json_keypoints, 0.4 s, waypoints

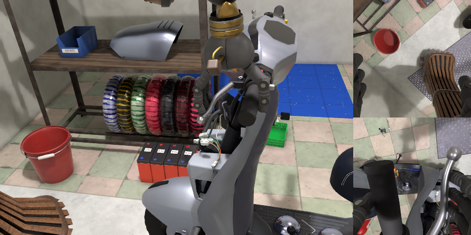R 537 -742 1019, 5 -6 -100, -63 78 -8, 95, tips 0 -58 145, 23 57 146, 0 55 146, -23 53 147. L 435 374 1162, 0 0 -100, 0 -100 0, 126, tips 0 76 145, 23 -74 147, 0 -74 147, -23 -74 147. Camera 156 -1189 1363, 41 74 -53, 84 -53 -8
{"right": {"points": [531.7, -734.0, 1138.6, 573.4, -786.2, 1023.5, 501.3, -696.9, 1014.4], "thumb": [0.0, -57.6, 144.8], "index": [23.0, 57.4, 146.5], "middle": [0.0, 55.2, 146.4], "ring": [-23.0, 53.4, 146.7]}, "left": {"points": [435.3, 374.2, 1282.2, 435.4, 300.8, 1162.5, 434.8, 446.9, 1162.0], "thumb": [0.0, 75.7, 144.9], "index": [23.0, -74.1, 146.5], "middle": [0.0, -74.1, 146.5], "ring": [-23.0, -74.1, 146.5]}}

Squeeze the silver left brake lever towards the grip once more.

{"right": {"points": [533.5, -738.1, 1139.6, 566.6, -779.6, 1023.4, 511.9, -711.8, 1016.5], "thumb": [0.0, -36.6, 146.0], "index": [23.0, 43.6, 147.3], "middle": [0.0, 41.5, 147.0], "ring": [-23.0, 41.4, 147.1]}, "left": {"points": [435.3, 373.8, 1282.3, 435.3, 300.4, 1162.5, 434.9, 446.5, 1162.1]}}
